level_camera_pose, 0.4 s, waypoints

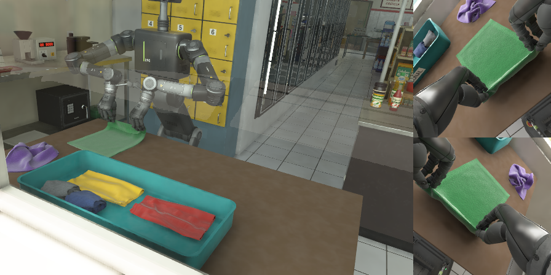R -428 597 1598, 12 97 23, -28 26 -93, 0, tips 16 37 125, 22 51 126, 7 51 125, -13 47 122, -28 49 109. L -278 597 1519, 12 97 22, 60 -25 76, 1, tips 16 -36 125, 21 -52 126, 5 -53 125, -12 -47 122, -27 -49 109. Base. Camera 1463, 3 38 92, 100 -9 0
R393649650512597523472526407000t500500500i500500500m500500500r500500500l500500500 L430649630512597522560475576001t500500500i500500500m500500500r500500500l500500500 B500500500

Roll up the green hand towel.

R392650647522589541476546414000t503538480i497479490m498490495r500501500l501501500 L429650628522589541557454568000t503462480i498522490m500510495r500499500l499501500
